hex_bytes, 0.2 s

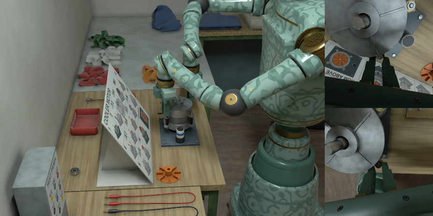R 108 829 1394, 1 100 -1, -31 1 95, 14. L 5 829 1288, -1 100 1, 31 1 -95, 14. Base. Camera 946, 0 53 85, 100 1 0

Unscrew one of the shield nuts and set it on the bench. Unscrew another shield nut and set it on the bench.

7FE8188067F18135EDEF480380D8087F97FE5D1EF9800800800
